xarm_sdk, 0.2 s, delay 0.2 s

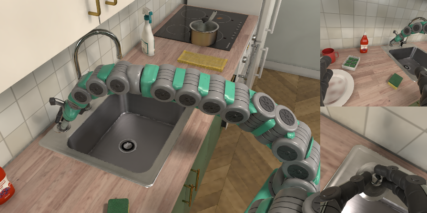R 858 195 990, 53 28 -80, 70 -67 23, 8, tips 0 -11 145, 12 9 145, -12 19 147. L 221 508 1252, 94 -17 -29, -14 -99 9, 126, tips 0 75 145, 12 -74 147, -12 -74 147. Camera 30 541 1754, 51 -57 -64, -75 -66 0
right.set_servo_cartesian([857.6, 194.9, 989.7, 164.1, -33.8, 55.2])
right.set_gripper_position(52)
right.move_thumb(0.0, -11.1, 144.7)
right.move_index(11.5, 8.8, 145.2)
right.move_middle(-11.5, 18.7, 146.9)
left.set_servo_cartesian([220.8, 507.6, 1252.4, 162.2, -72.0, 8.7])
left.set_gripper_position(850)
left.move_thumb(0.0, 75.2, 145.4)
left.move_index(11.5, -74.1, 146.5)
left.move_middle(-11.5, -74.1, 146.5)

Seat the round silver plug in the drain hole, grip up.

right.set_servo_cartesian([837.5, 152.8, 984.4, 163.5, -33.8, 53.6])
right.set_gripper_position(0)
right.move_thumb(0.0, -1.0, 140.0)
right.move_index(11.5, 5.9, 144.2)
right.move_middle(-11.5, 5.6, 142.2)
left.set_servo_cartesian([220.7, 507.7, 1252.4, 162.2, -72.0, 8.7])
